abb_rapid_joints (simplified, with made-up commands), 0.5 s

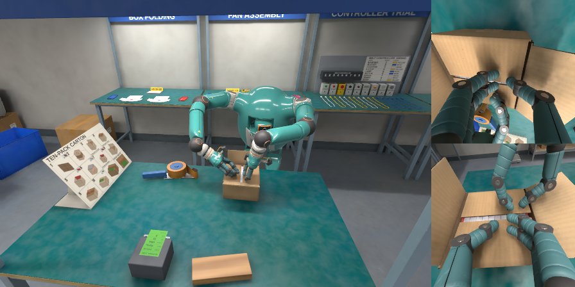R joints 126 44 -126 57 12 66 163, 615 -24 124, -18 80 -57, 98 22 -1, 13, tips 0 -16 146, 12 14 147, -12 13 146. L joints 114 35 -68 49 -77 90 52, 633 38 123, -12 -27 -96, 96 20 -17, 11, tips 0 14 145, 12 -14 147, -12 -15 147. Torso joints 375. Base. Camera 1510 233 765, -82 -33 -46, -37 93 -1
T_ROB_R: MoveAbsJ [126.3,44.0,-125.6,56.9,12.4,66.0,163.3], v10, fine, tool0;
T_ROB_R: g_MoveTo 12.5;
T_ROB_R: Set_thumb [0.0,-15.9,145.5];
T_ROB_R: Set_index [11.5,14.2,147.0];
T_ROB_R: Set_middle [-11.5,13.2,146.5];
T_ROB_L: MoveAbsJ [114.0,35.2,-68.2,49.2,-76.9,90.4,52.2], v10, fine, tool0;
T_ROB_L: g_MoveTo 11.2;
T_ROB_L: Set_thumb [0.0,13.7,144.6];
T_ROB_L: Set_index [11.5,-14.5,146.6];
T_ROB_L: Set_middle [-11.5,-14.7,147.0];
Set_torso [374.7];
Set_base [0.0,0.0,0.0];

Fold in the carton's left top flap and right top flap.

T_ROB_R: MoveAbsJ [125.5,43.7,-125.4,56.3,12.4,66.1,162.8], v10, fine, tool0;
T_ROB_R: g_MoveTo 15.1;
T_ROB_R: Set_thumb [0.0,-16.2,145.6];
T_ROB_R: Set_index [11.5,14.1,147.0];
T_ROB_R: Set_middle [-11.5,18.0,148.4];
T_ROB_L: MoveAbsJ [114.3,33.1,-68.7,46.0,-77.1,91.2,51.3], v30, fine, tool0;
T_ROB_L: g_MoveTo 15.2;
T_ROB_L: Set_thumb [0.0,18.2,146.7];
T_ROB_L: Set_index [11.5,-14.4,146.7];
T_ROB_L: Set_middle [-11.5,-14.1,146.7];
Set_base [0.0,0.1,0.0];
